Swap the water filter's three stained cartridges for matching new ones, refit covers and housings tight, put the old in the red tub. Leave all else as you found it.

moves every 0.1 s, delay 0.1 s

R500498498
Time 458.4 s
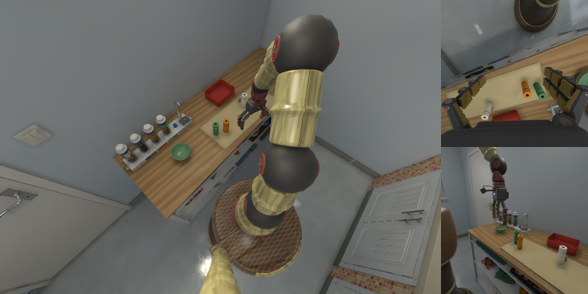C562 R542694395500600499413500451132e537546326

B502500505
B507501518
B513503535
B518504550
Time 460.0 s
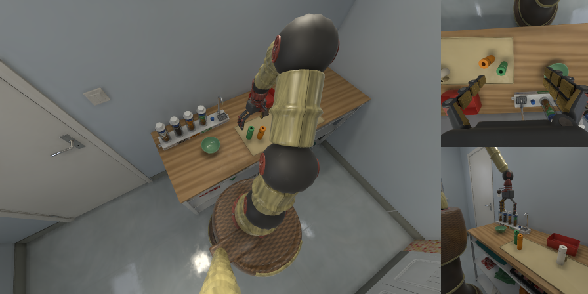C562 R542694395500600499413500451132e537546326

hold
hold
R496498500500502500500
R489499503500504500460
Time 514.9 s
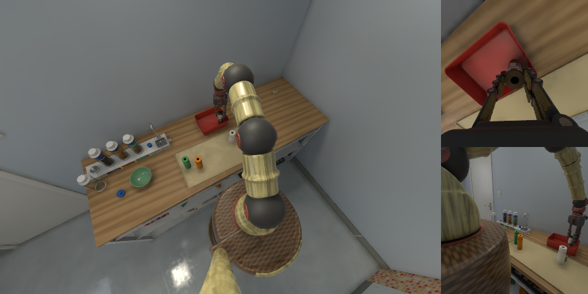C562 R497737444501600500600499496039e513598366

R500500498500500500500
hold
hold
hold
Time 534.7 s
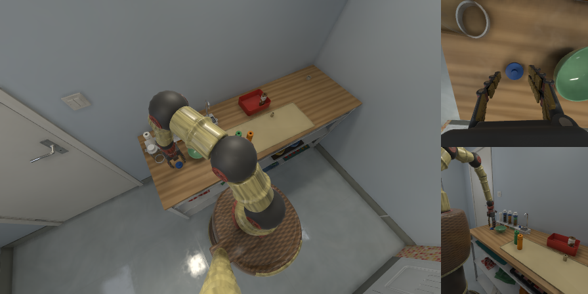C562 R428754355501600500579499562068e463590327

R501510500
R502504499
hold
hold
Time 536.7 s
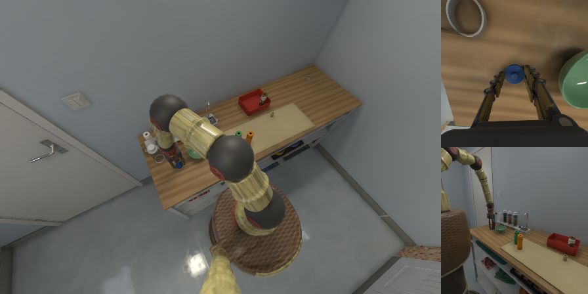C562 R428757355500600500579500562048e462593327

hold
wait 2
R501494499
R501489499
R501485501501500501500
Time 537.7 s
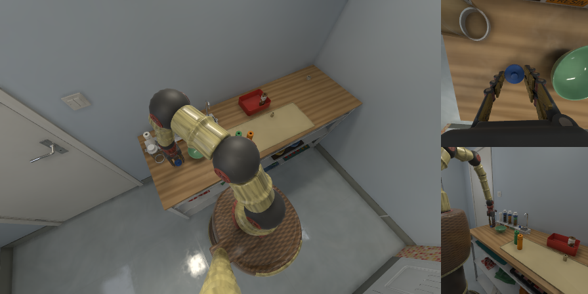C562 R427745357497600505580500560048e467583324

R493451516503502502500
R488448519503502502500
R484449519503502502500
R478451518503501502500
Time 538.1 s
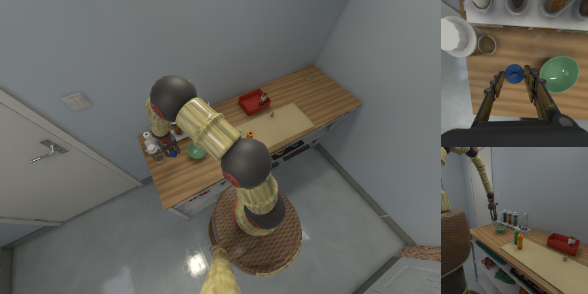C562 R422724365494599509582500557048e473570320

R473454517504500502500
R466460517504499503500
R460467517504499503500
R455477517504498503500
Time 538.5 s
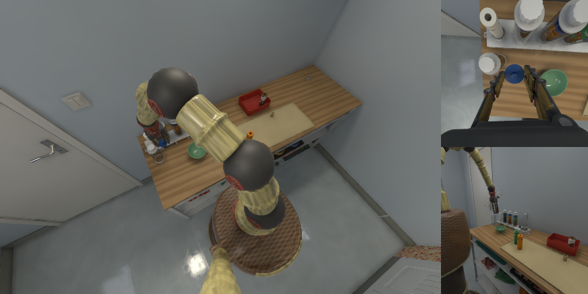C562 R407707373490598515582499558048e473565317

R454487518504498503500
R460495518504499504500
R468501518504500504500
R476505518
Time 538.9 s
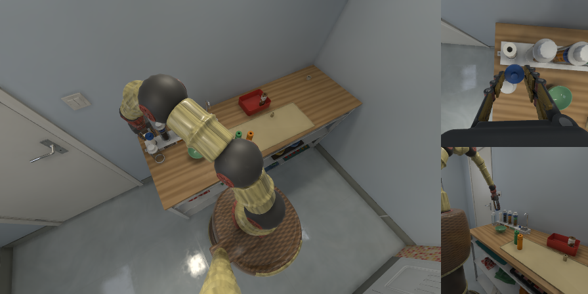C562 R389705380487597520581499559048e466572319

R480507519
R485512519501501501500
R489516517501502501500
R495514510
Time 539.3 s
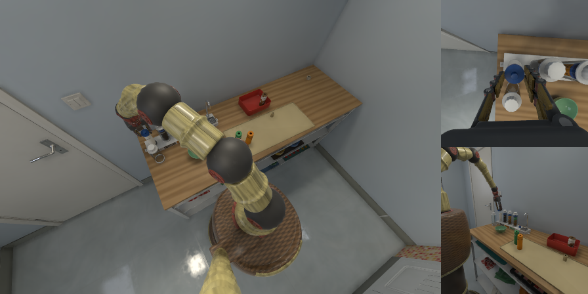C562 R381711389486597521582499558048e460581324

R499510503
R502503499
hold
hold
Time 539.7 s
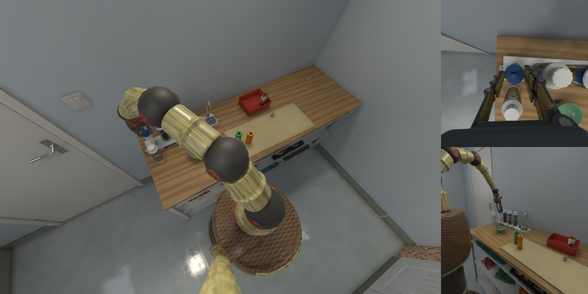C562 R381714389486597521582499558048e460584324

R501499500
hold
R501502500
R502504500
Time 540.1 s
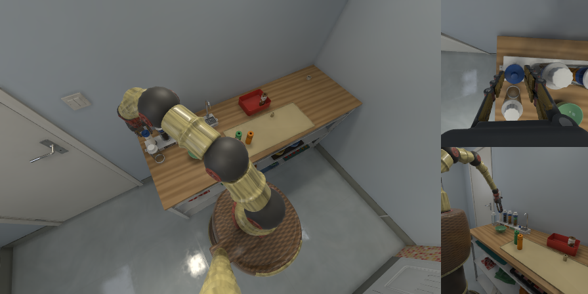C562 R380715390486597521582499558048e459584325

R501503502
R499500504
R499500503498500499500
R500501502496500498500
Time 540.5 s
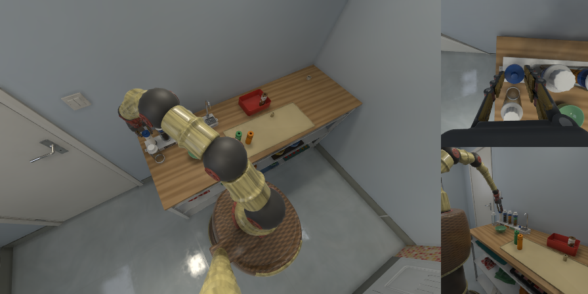C562 R379716391487597520582499558048e458587326

R501502501494500496500
R501502501492500494500
R500502501489500493500
R501503501487500492500
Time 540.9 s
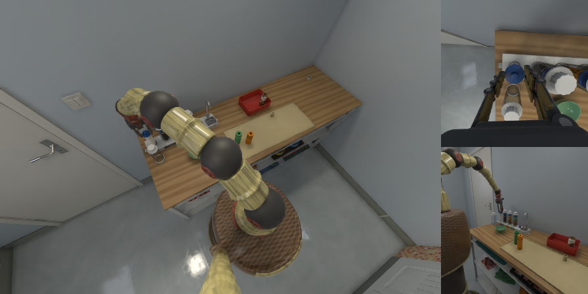C562 R379718392495600508582499557048e455595331

R501502500491500494500
hold
hold
R503500498
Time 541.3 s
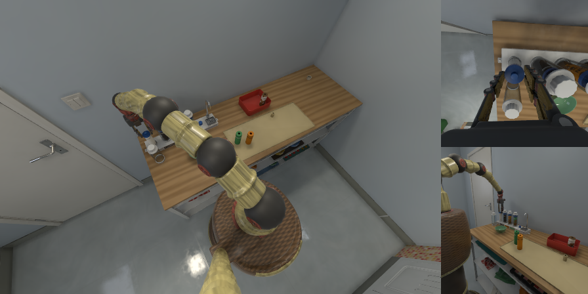C562 R379718391501600500582499557048e453601333

hold
hold
R502500499500500500514
hold
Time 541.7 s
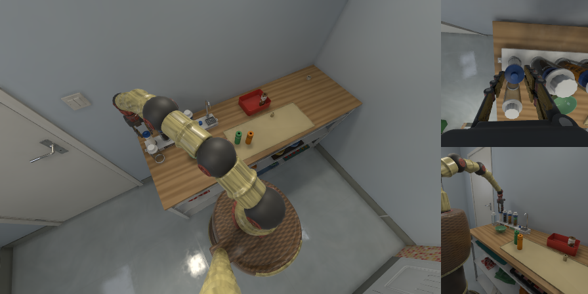C562 R379718392500600500582500557048e453601333

hold
hold
hold
hold
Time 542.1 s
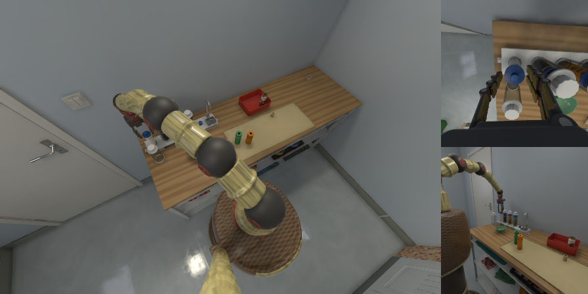C562 R379719391501600500582499557062e454601333

hold
hold
hold
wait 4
R503492499
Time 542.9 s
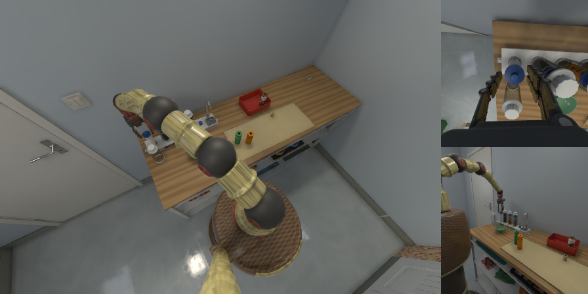C562 R379719391501600500582499557062e454601333

R503486499
R502478499500499500500
R503474496500498500500
R506474488500497500500
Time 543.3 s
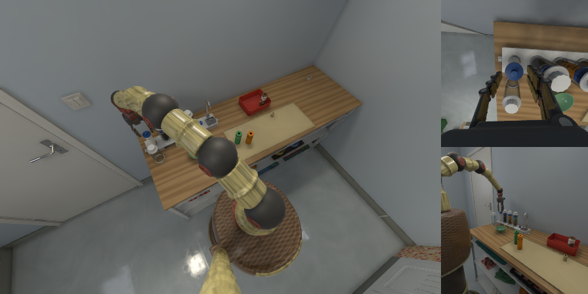C562 R380711391500600500581499559062e455595332

R512479476500497500500
R519487464500496500500
R525495457500495500500
R526501460499495500500
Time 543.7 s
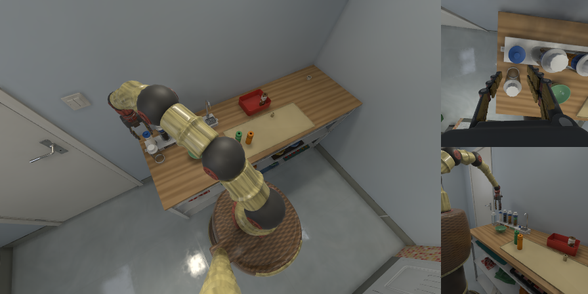C562 R387706377500600501577499563062e460580324

R522503467499496500500
R514503478499497499500
R508501486
R504499493
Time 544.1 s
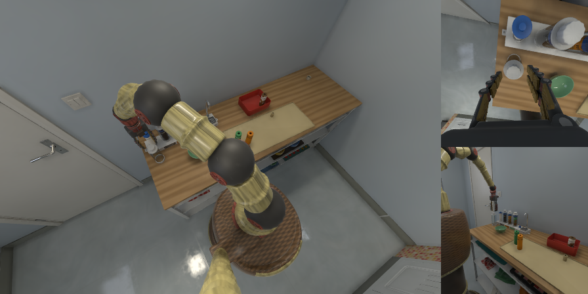C562 R393708367500600500574500567062e462574319

hold
R502498499
hold
R502499500
R502502500
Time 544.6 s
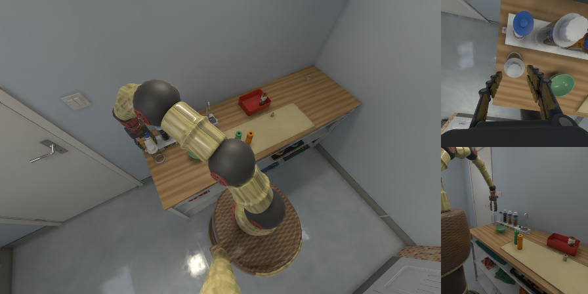C562 R393708366501600500574500567062e462574319

R502507499
R502514499
R502518499
R502516499
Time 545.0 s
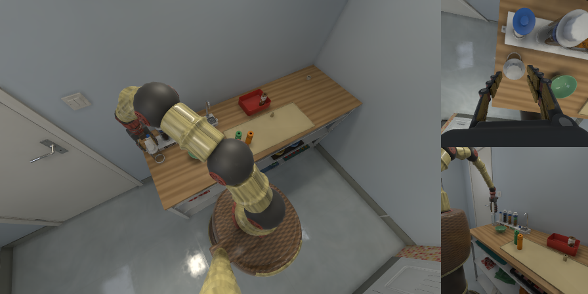C562 R393714366501600500574500567062e461578320

R502510499
hold
hold
hold
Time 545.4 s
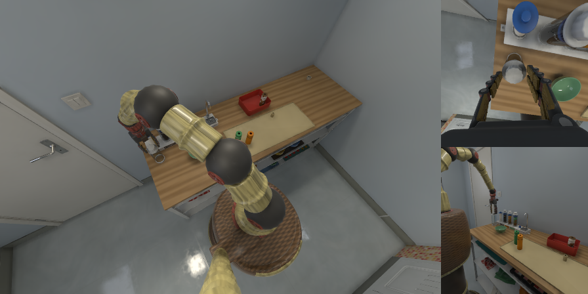C562 R394717366501600500574500567062e460579321

R501498500500499501460
R501499500500499500460
R501498500500500500460
R501498499
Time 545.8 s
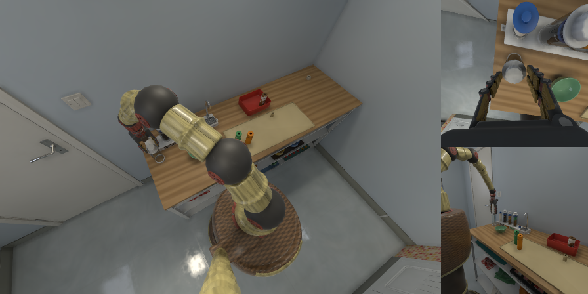C562 R393717366501600500574500567057e460579321

R502498499500500500460
R502498499500500500460
R501498500501500500460
hold
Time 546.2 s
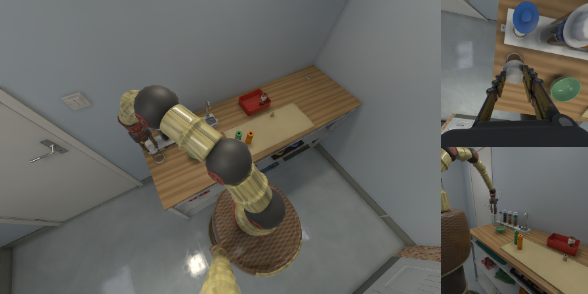C562 R393717366501600500574499567040e460579320

hold
hold
hold
hold
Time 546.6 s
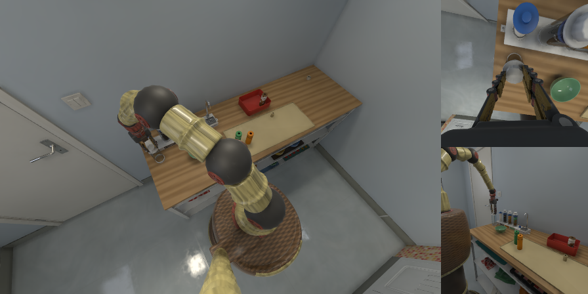C562 R393717366501600500574499567039e460579320

R502492499
R502485499
R501474499
R502464499
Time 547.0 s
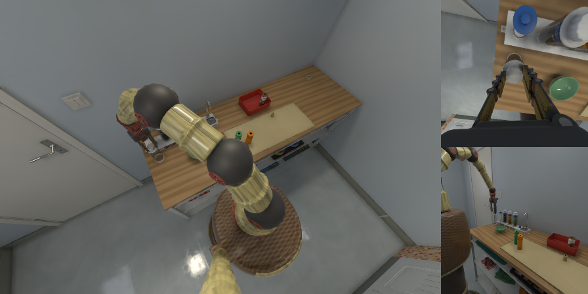C562 R394712366501600501574499567039e462576319

R503452499
R503445499
R501442502499500500500
R499443507
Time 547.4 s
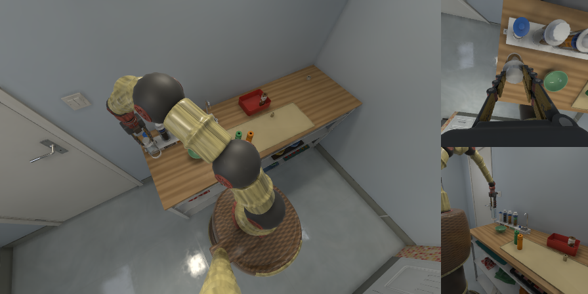C562 R394690366500600500574499567039e468565315

R493446517499501500500
R487452527500502500500
R482464535500502500500
R479476538500502500500
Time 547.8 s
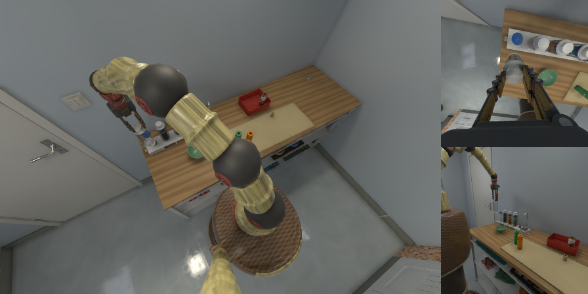C562 R388670377501600500575500566039e467564319

R480491536500502500500
R484501531501502501500
R490505520
R496503510501501501500
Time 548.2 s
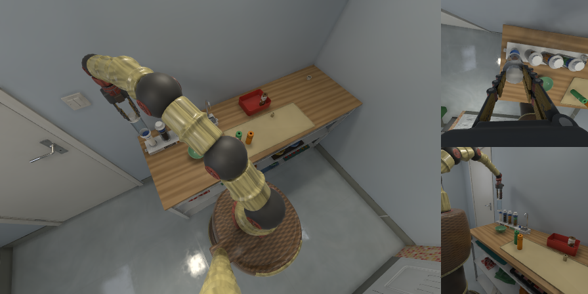C562 R381669389501600499577500564039e462576326

R501501503
hold
hold
R501499500
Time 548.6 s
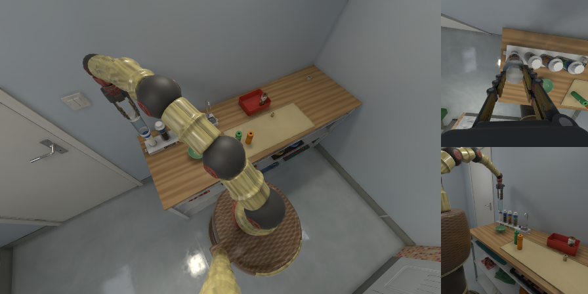C562 R380670391501600500577500563039e461577327

R501500500
R501503499
R502506499
R502514499
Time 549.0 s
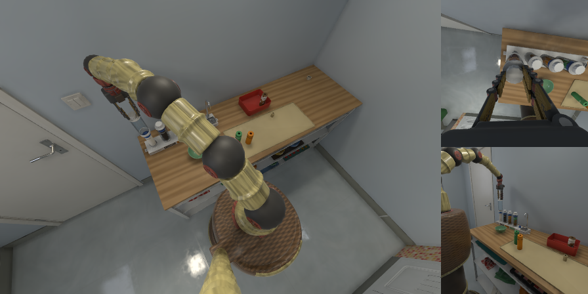C562 R379672391501600500577500563039e461578327

R502522499
R502533499
R502539500
R502542499
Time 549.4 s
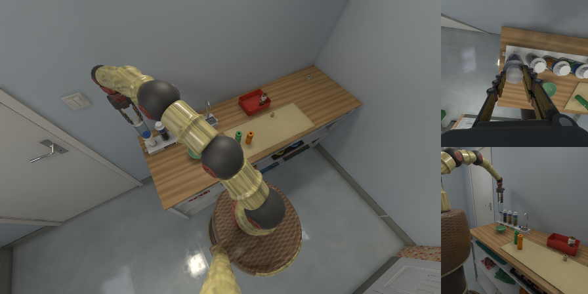C562 R379687391501600500577499563039e458584329

R502539499
R502534499
R502526499
R503517499
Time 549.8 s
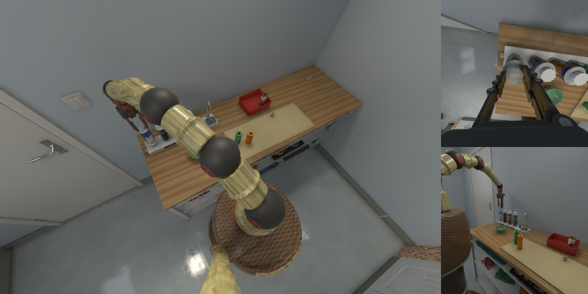C562 R380703391501600500577500563039e456591331

R502509499
R502503499
R502501499500502500500
R502500500500510501500
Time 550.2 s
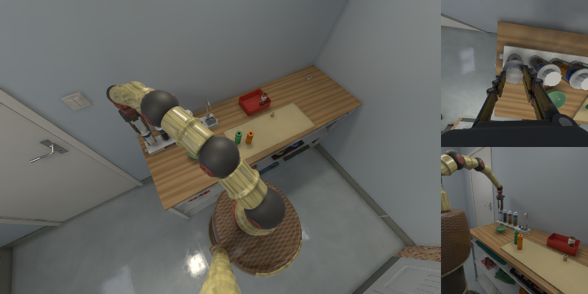C562 R380706391501600500578500562039e456593331

R502500500500519501500
R502500500500526500500
R502500500500528500500
R502500500500519500500
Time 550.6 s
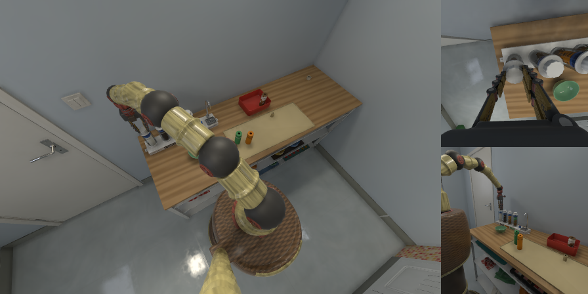C562 R379706391501600500595499532039e455594332

hold
hold
hold
R502500500500523501500
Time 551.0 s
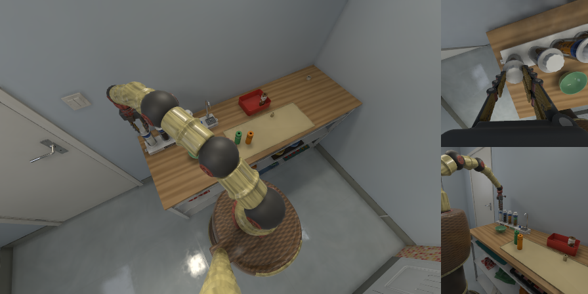C562 R379706391501600500596499526039e455594332

R502500500500547501500
R502500500500555501500
R502500500500555501500
R502499500500556501500
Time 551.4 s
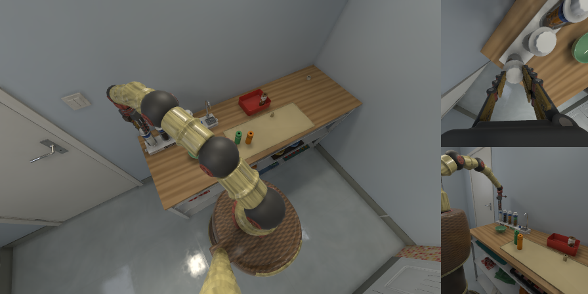C562 R379706391501600500588499453039e455594332

R502499500500556501500
R502499499500556501500
R502499499500556501500
R502499499500555501500
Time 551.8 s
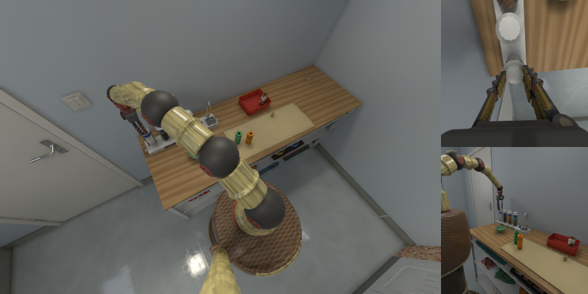C562 R379706391500600499524499403039e456593332

R502499499500555501500
R502499499500555500500
R502499499500555500500
R502499498500555500500
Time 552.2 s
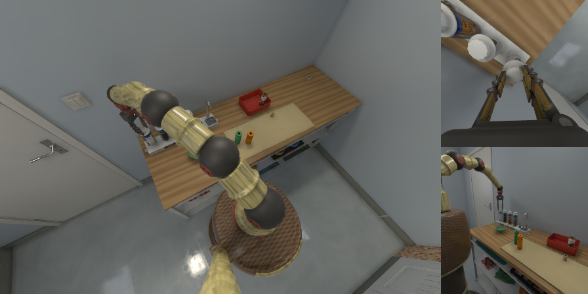C562 R379706391500600500444500417039e456593331

R502499498500555500500
R502499498500555501500
R502499498500556501500
R501499498500556501500
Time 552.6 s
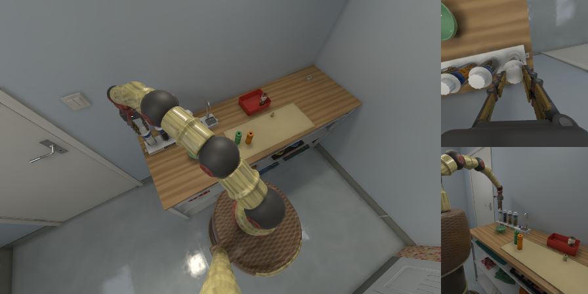C562 R379707391500600501401500486039e456593331

R501499498499555501500
R501499498499555501500
R501499498500555501500
R501499498500555501500
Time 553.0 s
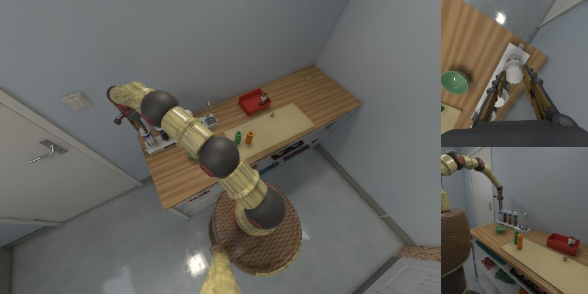C562 R379707391501600501423500564039e455593331

R501499498500555501500
R501499499500555501500
R500499499500555501500
R500499499500555501500
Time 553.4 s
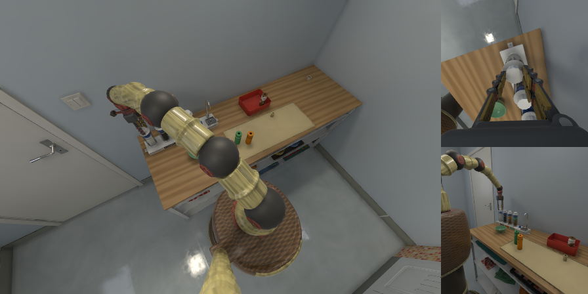C562 R379707391501600500495500600039e455594331

R500499499500552501512
R501499499500532501500
R501499499500511501500
hold
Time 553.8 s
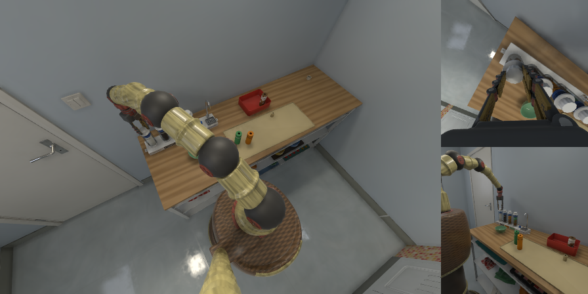C562 R379707391501600500544500590041e455594332

hold
hold
R502497500500496500500
R502497499501477500500
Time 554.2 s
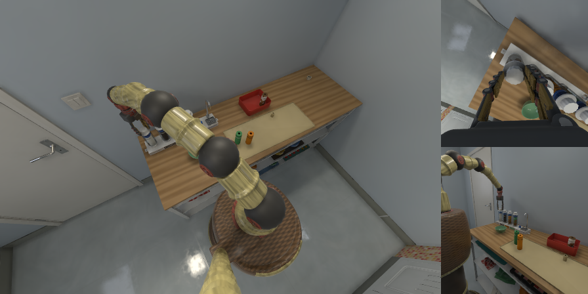C562 R379707391501600500542500591052e455594331

R501498499501456500500
R501498499500447500500
R502498500500445500500
R502497500500445500500
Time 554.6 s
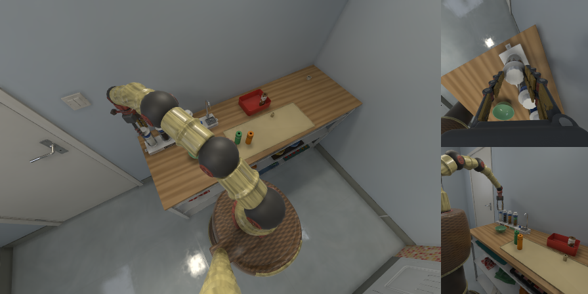C562 R379707391500600501470500595052e456594331

R502497499500445500500
R502497499500444500500
R502498499500444500500
R502498499500445500500
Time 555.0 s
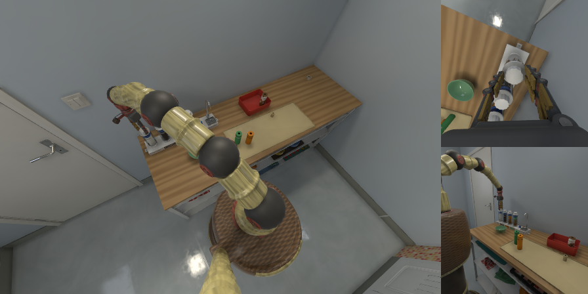C562 R379707391500600500409500541052e456593331

R502498499500445500500
R502498500500445500500
R502498500500445500500
R502498499500445500500
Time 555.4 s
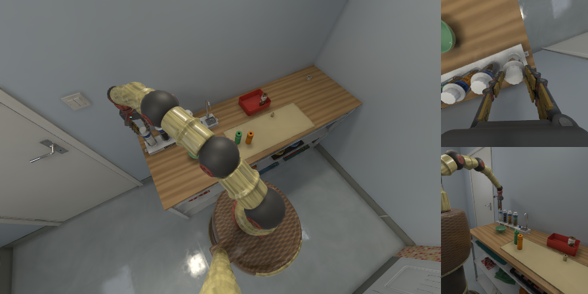C562 R379707391500600500408500460052e456593331

R502498499500445500500
R502498499500445500500
R502498499500445500500
R502498500501445500500
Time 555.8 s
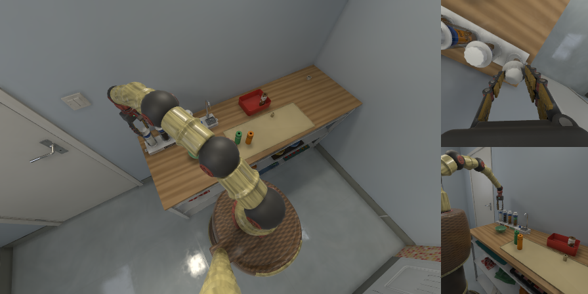C562 R379707391500600499468499405052e456594332

R502498500501445501500
R501498499500445500500
R502497499500445500500
R502498499500445500500
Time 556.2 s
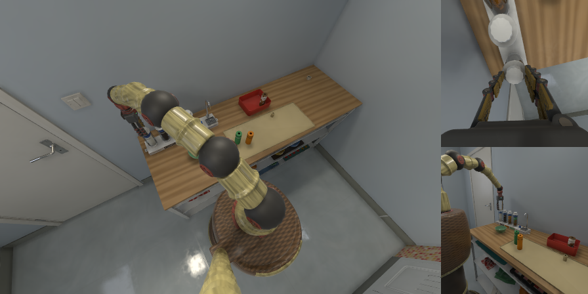C562 R379707391500600499548499413052e456594332

R502498499500445500500
R501498499500444500500
R501498499501444500500
R502498499501445500500
